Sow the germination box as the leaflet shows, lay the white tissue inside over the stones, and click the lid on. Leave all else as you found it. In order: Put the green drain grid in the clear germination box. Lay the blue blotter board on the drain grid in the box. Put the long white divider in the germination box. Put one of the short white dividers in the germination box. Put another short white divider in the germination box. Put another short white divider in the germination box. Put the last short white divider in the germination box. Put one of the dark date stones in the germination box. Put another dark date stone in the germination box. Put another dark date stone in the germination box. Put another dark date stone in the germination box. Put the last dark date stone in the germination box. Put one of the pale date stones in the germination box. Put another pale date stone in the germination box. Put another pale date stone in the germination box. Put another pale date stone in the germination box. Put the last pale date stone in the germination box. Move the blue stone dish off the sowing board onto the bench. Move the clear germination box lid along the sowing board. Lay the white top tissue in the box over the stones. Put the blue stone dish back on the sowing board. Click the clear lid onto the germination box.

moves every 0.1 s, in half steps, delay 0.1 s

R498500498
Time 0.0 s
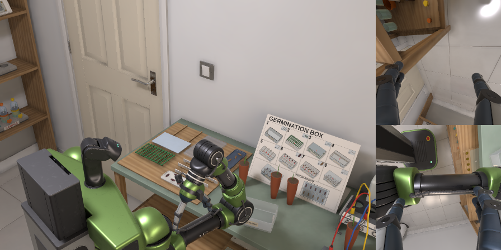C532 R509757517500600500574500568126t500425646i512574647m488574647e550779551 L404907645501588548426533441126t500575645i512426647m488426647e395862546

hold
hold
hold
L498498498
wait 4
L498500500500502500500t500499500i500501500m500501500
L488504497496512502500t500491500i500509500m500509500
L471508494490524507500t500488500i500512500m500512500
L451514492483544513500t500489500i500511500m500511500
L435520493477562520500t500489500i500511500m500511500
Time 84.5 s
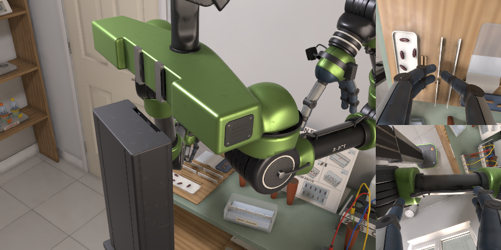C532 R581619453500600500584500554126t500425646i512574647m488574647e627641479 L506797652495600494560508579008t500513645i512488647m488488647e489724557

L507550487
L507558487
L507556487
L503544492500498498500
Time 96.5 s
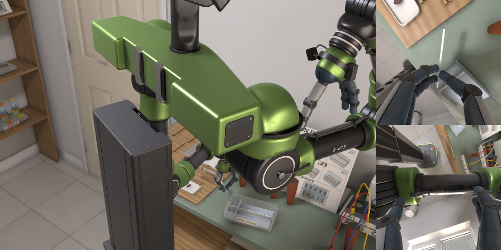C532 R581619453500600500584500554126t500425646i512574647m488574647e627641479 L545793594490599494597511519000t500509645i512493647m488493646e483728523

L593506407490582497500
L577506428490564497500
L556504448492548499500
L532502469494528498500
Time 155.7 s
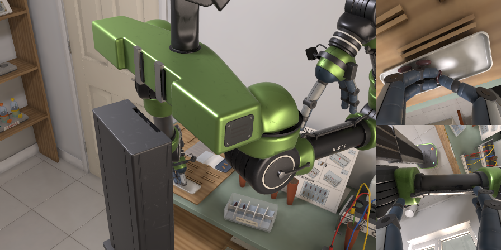C532 R581619453500600500584500554126t500425646i512574647m488574647e627641479 L495814626500600500542500409000t500509628i512492631m488491631e486721564

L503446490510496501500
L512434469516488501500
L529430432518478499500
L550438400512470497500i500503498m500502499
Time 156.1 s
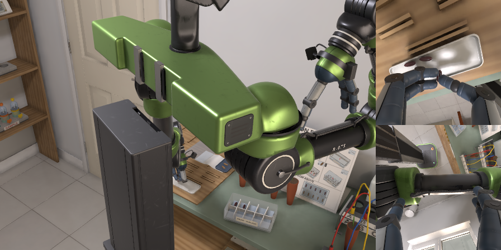C532 R581619453500600500584500554126t500425646i512574647m488574647e627641479 L496806624499600506545506411000t500508628i512493631m488493630e486726550

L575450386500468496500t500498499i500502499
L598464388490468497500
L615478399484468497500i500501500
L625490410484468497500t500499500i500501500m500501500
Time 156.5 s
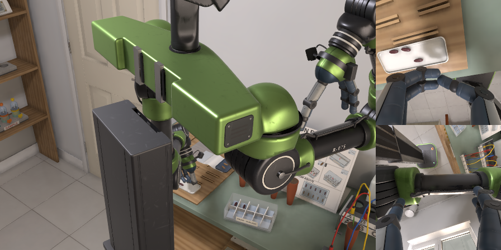C532 R581619452500600500584500554126t500425646i512574647m488574647e627641479 L506798609499600508558507419000t500507628i512495629m488494630e486728534

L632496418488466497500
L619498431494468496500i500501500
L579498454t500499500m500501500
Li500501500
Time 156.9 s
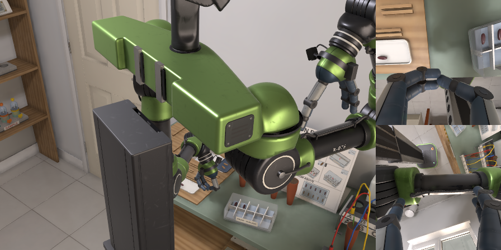C532 R582619453500600500584500554126t500425646i512574647m488574647e627641479 L527797596499600501572502431000t500506628i512495629m488495630e485728527

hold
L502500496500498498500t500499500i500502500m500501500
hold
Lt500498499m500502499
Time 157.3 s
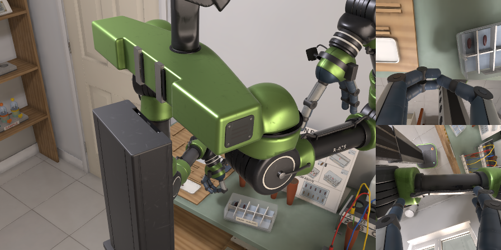C532 R581619453500600500584500554126t500425646i512574647m488574647e627641479 L532797593500600501576501434000t500506628i512496630m488495630e485728525

Lt500499500i500501500m500501500
L492500505500492500500t500501500i500499500m500499500
L483502513500478500500t500505501i500495500m500495500
L468506529500456500500t500508501i500491500m500492500
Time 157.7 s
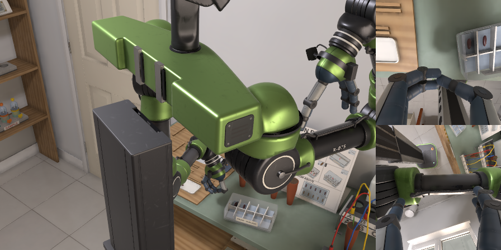C532 R582619453500600500584500554126t500425646i512574647m488574647e627641479 L532797593500600501577501436000t500506628i512496630m488495630e485728525

L455510544500436500500t500508501i500491501m500491501
L444512556500418500500m500494501
L439514563500408500500t500503500
L435514565502404500500i500498500
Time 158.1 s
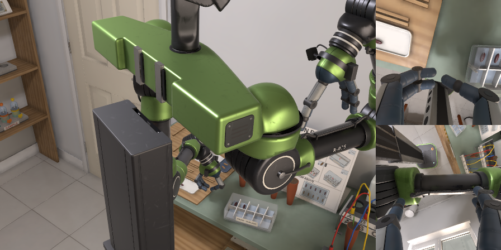C532 R582619453500600500584500554126t500425646i512574647m488574647e627641479 L526799599500600500593500462010t500514629i512487631m488487631e485728524

L435514565502404500500
L433514565502402500500
L435514565502402500500
L435514565502404500500
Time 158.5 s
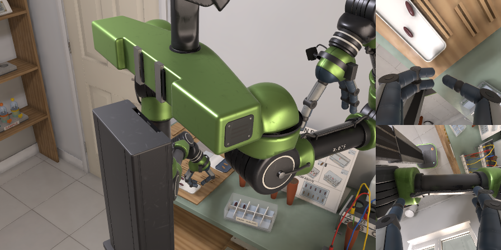C532 R581619453500600500584500554126t500425646i512574647m488574647e627641479 L515801610500600499599500516012t500515629i512486631m488486631e485728524

L437512565502406500500
L444510556502418500500
L457508545502436502500
L472504528502458502500
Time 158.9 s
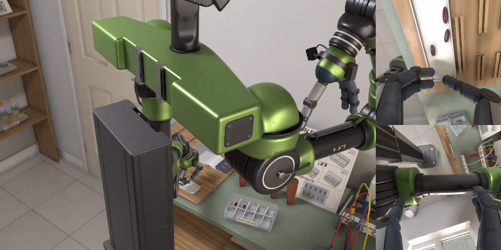C532 R581619453500600500584500554126t500425646i512574647m488574647e627641479 L505804620501600499577500564012t500515629i512485631m488486631e485728526

L485502515
hold
hold
hold
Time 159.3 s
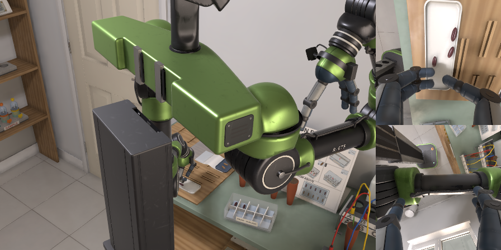C532 R581619453500600500584500554126t500425646i512574647m488574647e627641479 L502805624500600500564500577012t500515629i512485631m488486631e485728527

L498500498
L490512499500502500500
L482526497500504500500
L476538498
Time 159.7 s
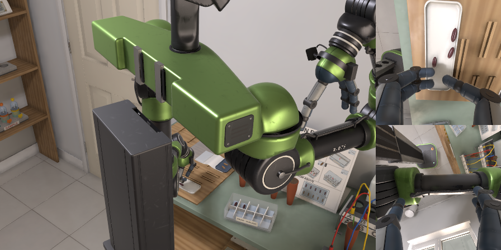C532 R581619453500600500584500554126t500425646i512574647m488574647e627641479 L501805624500600500564500577012t500515629i512485631m488486631e485728527

L476542498502504500500
L486536501500504500500
L494524502
L503514508
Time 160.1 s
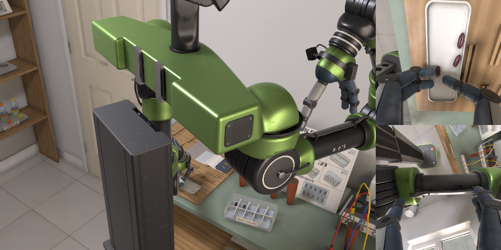C532 R581619453500600500584500554126t500425646i512574647m488574647e627641479 L498812624500600500565500576012t500515629i512485631m488486631e485728529

L505508508
L507506508
L506506506
hold
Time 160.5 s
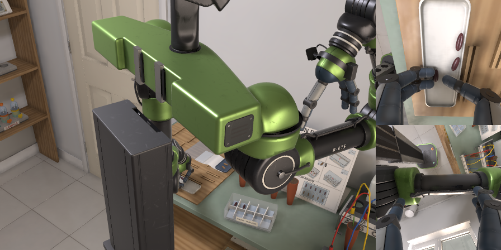C532 R582619453500600500584500554126t500425646i512574647m488574647e627641479 L499814626500600500566500575012t500515629i512485631m488486631e485728532

hold
hold
Lt500496500i500504500m500504500
Lt500495500i500505500m500505500
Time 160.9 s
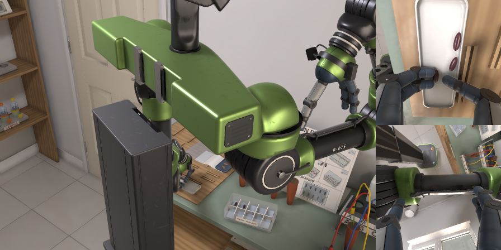C532 R581619453500600500584500554126t500425646i512574647m488574647e627641479 L499814626500600500566500575012t500515629i512485631m488486631e485728532

Li500505500
Lt500495500i500505500m500505500
Lt500500501i500505500m500505500
Lt500499499i500501499m500501499
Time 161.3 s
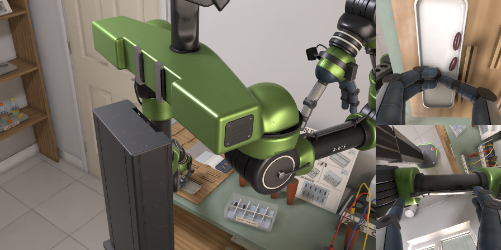C532 R582619453500600500584500554126t500425646i512574647m488574647e627641479 L499814626500600500566500575002t500510629i512490631m488491631e485728532

Lt500498498i500502498m500502498
Lm500501498
Lt500496498i500502499m500502499
L498492500
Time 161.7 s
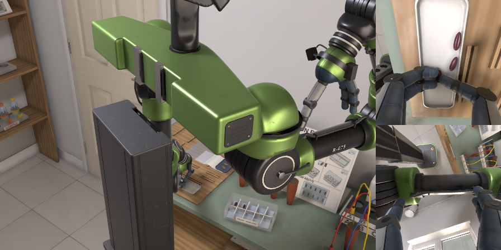C532 R581619453500600500584500554126t500425646i512574647m488574647e627641479 L499814626500600500566500575002t500510629i512491630m488492630e485728532

L498486500t500497499
L498476498
L500468498
L500460498
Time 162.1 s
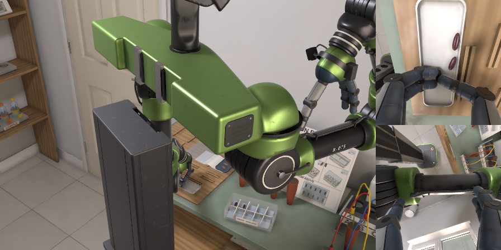C532 R582619453500600500584500554126t500425646i512574647m488574647e627641479 L499813626500600500566500575000t500508628i512491631m488491631e485728532

L500458498
L500468498t500499500i500503498m500503498
L498480498
hold
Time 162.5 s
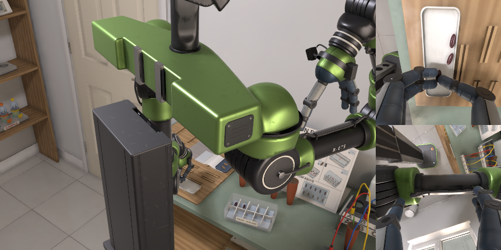C532 R581619453500600500584500554126t500425646i512574647m488574647e627641479 L499806626500600500566500575000t500509628i512491631m488491631e485728529

hold
hold
L506490479502508500500
L517482459502516500500
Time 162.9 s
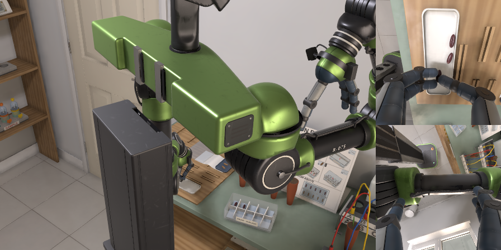C532 R581619453500600500584500554126t500425646i512574647m488574647e627641479 L499806626500600500566500575000t500509628i512491631m488491631e485728529

L536470427500532500500
L557464403500544500500
L582462389500556500500
L604468386500564500500
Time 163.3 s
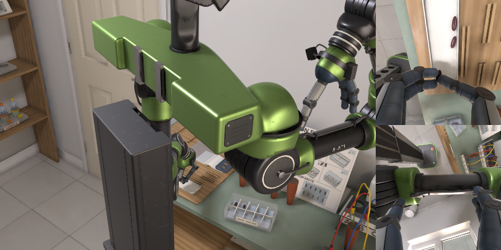C532 R581619453500600500584500554126t500425646i512574647m488574647e627641479 L504802617500600500576500565000t500509628i512491631m488491631e485728521

L620478392500570500500
L631488402498572500500
L638496411498572498500
L644500423498572498500
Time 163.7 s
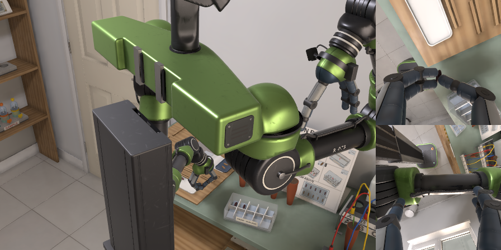C532 R582619452500600500584500554126t500425646i512574647m488574647e627641479 L523798599499600501595501532000t500509628i512491631m488491631e481727512

L651504432498570498500
L656506446498568498500
L655508460498564498500
L646510475498558498500
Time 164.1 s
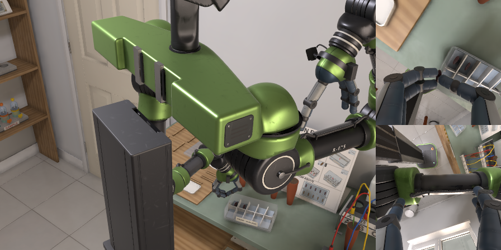C532 R581619453500600500584500554126t500425646i512574647m488574647e627641479 L550798587499600501599502488000t500509628i512491631m488491631e482728523

L621508489498544498500
L590506497498532498500
L554502502
hold
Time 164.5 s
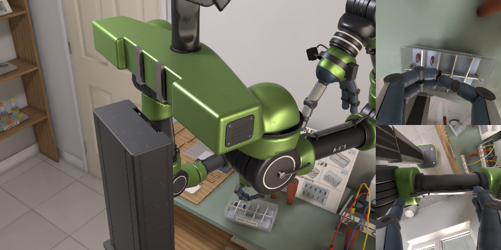C532 R582619453500600500584500554126t500425646i512574647m488574647e627641479 L568800585499600501594502465000t500509628i512491631m488491631e490728532

L506498500500502498500t500500501i500504498m500504498
hold
hold
hold
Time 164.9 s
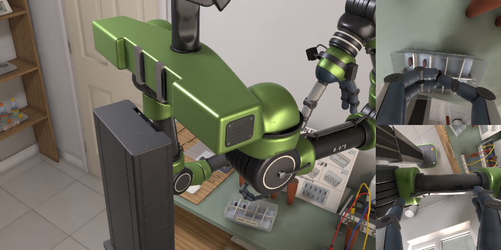C532 R581619453500600500584500554126t500425646i512574647m488574647e627641479 L572800585499600500592501462001t500510629i512491631m488492631e493728534

L500522500500500498500t500498499i500502498m500502498
L500542500t500496498i500501500m500501500
L500554500
L500550500
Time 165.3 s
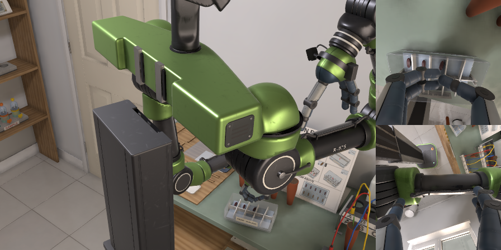C532 R582619453500600500584500554126t500425646i512574647m488574647e627641479 L572804585500600500592500462000t500507628i512494629m488495629e494728535

L498534500i500501500m500501500
hold
hold
L498500498500502500500i500501500m500501500
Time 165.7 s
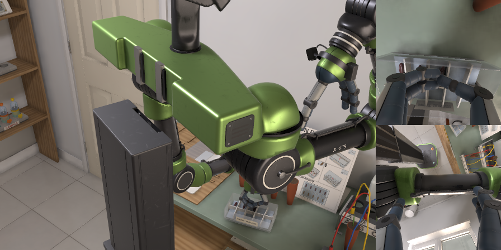C532 R582619453500600500584500554126t500425646i512574647m488574647e627641479 L572810585500600500592500462000t500506628i512495629m488495629e495728536

Lt500499500
Li500501500
Lm500501500
L498492500t500498499i500501500
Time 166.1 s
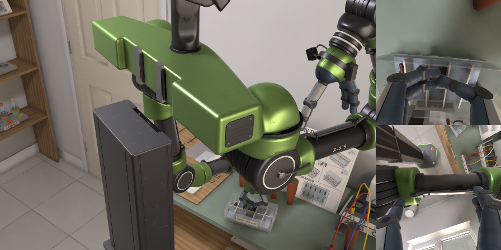C532 R582619453500600500584500554126t500425646i512574647m488574647e627641479 L572810585500600500592500461000t500506628i512495630m488495629e495728536

L498478500
L498458498t500499500
L498438498
L498430498
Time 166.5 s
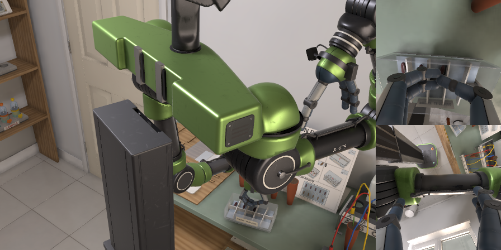C532 R582619453500600500584500554126t500425646i512574647m488574647e627641479 L572807585500600500592500461000t500506628i512495630m488495630e494728535

L498436500m500501500
L498452500
L498472498
hold
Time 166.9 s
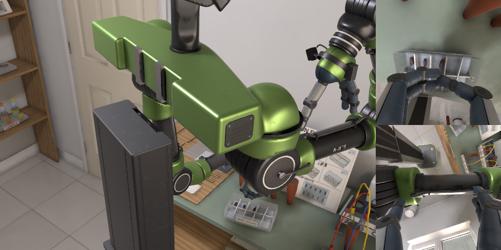C532 R581619453500600500584500554126t500425646i512574647m488574647e627641479 L572797585500600501592500461000t500506629i512495630m488496630e492728533

hold
hold
hold
Lt500504503i500496503m500496503
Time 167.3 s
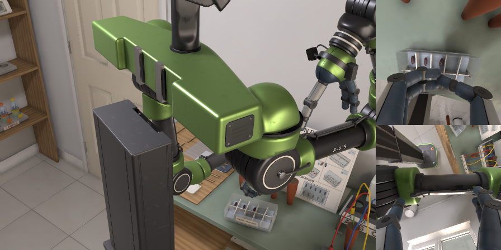C532 R582619453500600500584500554126t500425646i512574647m488574647e627641479 L572795585500600500592500461000t500506629i512495630m488496630e492728533

Lt500526518i500476517m500476517
Lt500550521i500452521m500456521
Lt500559513i500442514m500448515
Lt500547501i500458503m500454503
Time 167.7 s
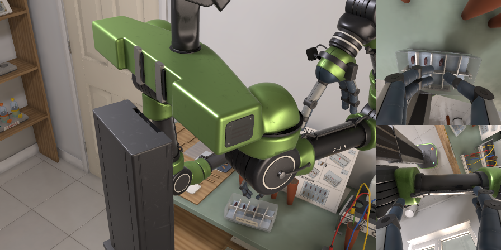C532 R582619453500600500584500554126t500425646i512574647m488574647e627641479 L572795585500600500592500461034t500527645i512475646m488476645e492728533

Li500476496m500469496
Lt500512497i500486496m500482496
hold
Lt500498499i500500498m500500498
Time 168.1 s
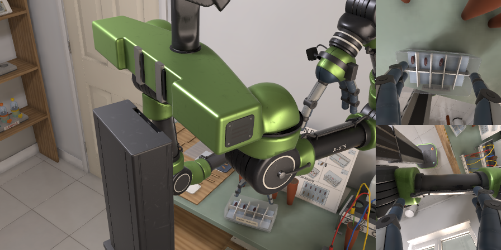C532 R582619453500600500584500554126t500425646i512574647m488574647e627641479 L572795585500600500592500461125t500573646i512432648m488430648e492728533

L494494502500498500500t500488499i500511499m500511499
L490488505500496500500t500489500
L483480509500494500500t500489500i500511500m500511500
L475474512500490500500t500489500i500512500m500511500
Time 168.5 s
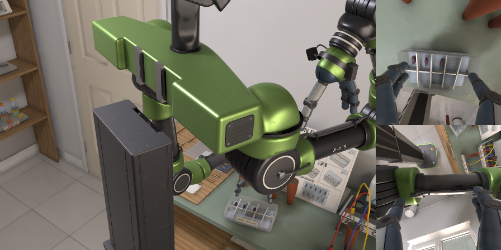C532 R582619453500600500584500554126t500425646i512574647m488574647e627641479 L571795585500600500592500462112t500566646i512437647m488436647e492728533

L463472519500486500500t500489500i500512500m500512500
L452472526500482500500t500489500i500512500m500511500
L442474533500478500500t500489500i500512500m500511500
L435478537500474502500t500489500i500512500m500512500
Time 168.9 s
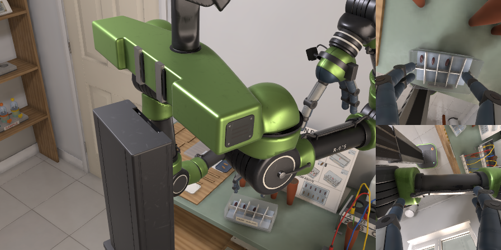C532 R582619453500600500584500554126t500425646i512574647m488574647e627641479 L566790588500600500595500468087t500553646i512450646m488449647e490728531

L431482539500472502500t500489500i500512500m500512500
L427488542500472502500t500489500i500512500m500512500
L427490542500472502500t500488500i500512500m500512500
L425492542500472502500t500488500i500512500m500512500
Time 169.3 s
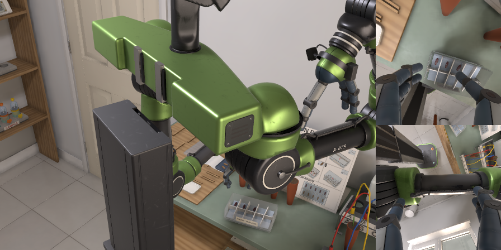C532 R582619453500600500584500554126t500425646i512574647m488574647e627641479 L554787596500600500599500485057t500539646i512466647m488464647e486728528

L425496542500472502500t500488500i500512500m500512500
L425498542500472500500t500487500i500512500m500512500
L427500542500472500500t500487500i500511500m500513500
L427502542500472502500t500497499i500502499m500502499
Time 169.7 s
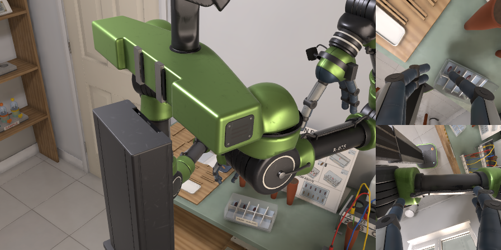C532 R582619453500600500584500554126t500425646i512574647m488574647e627641479 L543787602500600499600500499033t500526646i512478647m488476647e485728526

L427504542500472502500t500494498i500505499m500505499
L427506542500472502500t500498500i500501500m500501500
L427510542500470502500t500495499i500503500m500504500
L427512542500470502500t500495499i500503499m500505499
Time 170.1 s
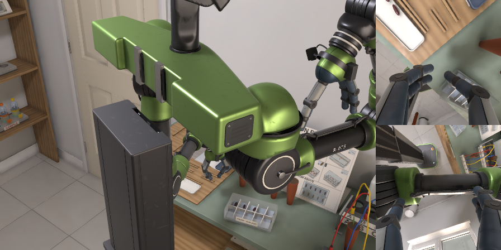C532 R582619453500600500584500554126t500425646i512574647m488574647e627641479 L531787609500600499599501515018t500518645i512484646m488482646e485728526

L427516542500472502500t500499500i500502500m500502500
L427518542502472502500t500499500i500501500m500501500
L429520542502474502500t500500501i500500501m500500501
L429524540500472502500t500499500m500501500
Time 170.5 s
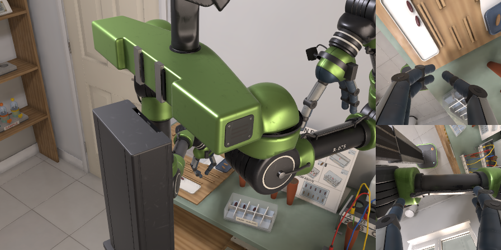C532 R581619453500600500584500554126t500425646i512574647m488574647e627641479 L519790616499600498595501531013t500516645i512486646m488485646e485728527

L431526539500474502500t500500501m500501500
L433530537500474502500
L437530535500476502500
L442530531500478502500
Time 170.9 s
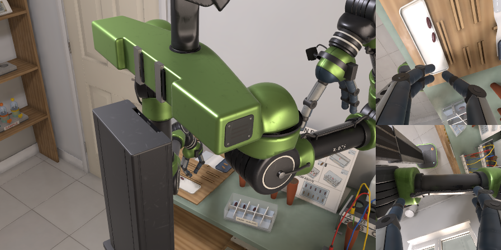C532 R581619453500600500584500554126t500425646i512574647m488574647e627641479 L508794623499600498589502546013t500515645i512485647m488486646e486728531

L450526526502480502500
L460522521502484502500
L469518516502488502500
L477512512500492502500
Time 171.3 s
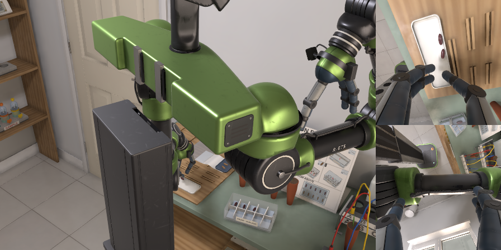C532 R581619453500600500584500554126t500425646i512574647m488574647e627641479 L499799628498600498583502556013t500516646i512485647m488486646e485728534

L487506507
hold
hold
hold
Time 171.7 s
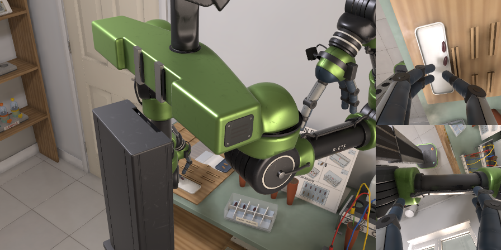C532 R581619453500600500584500554126t500425646i512574647m488574647e627641479 L497801630498600498581503559013t500516646i512485647m488486646e485728536

L501516510
L504532522
L506544528502498500500
L504544522
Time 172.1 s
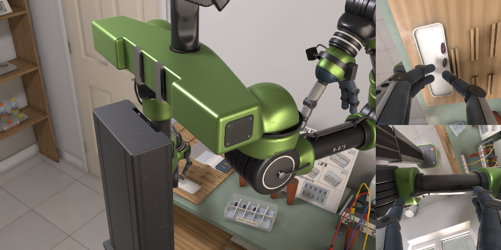C532 R581619453500600500584500554126t500425646i512574647m488574647e627641479 L497803632497600498581503559013t500516646i512485647m488486646e485728538

L499532510
L492518499
L487506491
L485504487
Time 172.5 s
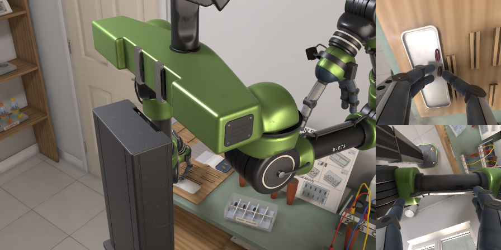C532 R581619453500600500584500554126t500425646i512574647m488574647e627641479 L497809635498600499580503559013t500516646i512485647m488486646e485727542

L485508487
L487510489
L491510491t500498499
hold
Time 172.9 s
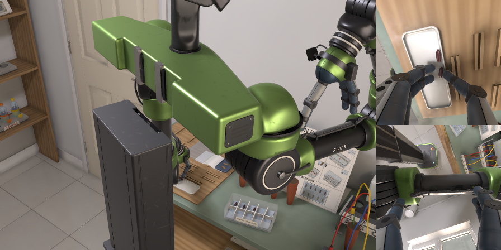C532 R582619452500600500584500554126t500425646i512574647m488574647e627641479 L495809633498600499580502559015t500518646i512485647m488486646e485727541

L493510492t500496499
hold
Lt500496500
Lt500496500
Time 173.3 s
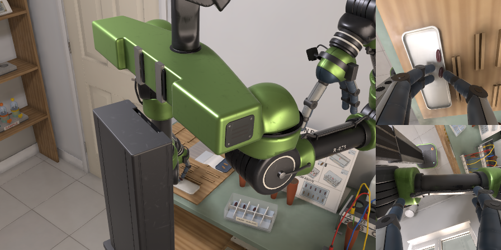C532 R582619453500600500584500554126t500425646i512574647m488574647e627641479 L495810633498600500580502560014t500517645i512485647m488486646e485727541

L495502492t500496500
L495482492t500495500
L496462494
L498440498t500498500
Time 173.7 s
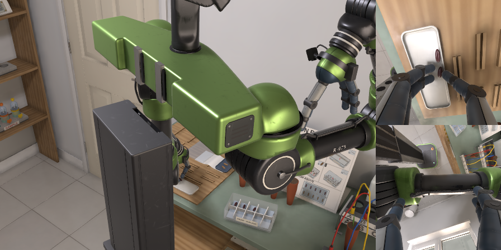C532 R582619453500600500584500554126t500425646i512574647m488574647e627641479 L495809632498600499580502559011t500514646i512485647m488486646e485728539

L500438498t500502500
L500456496t500503500
hold
L500492498
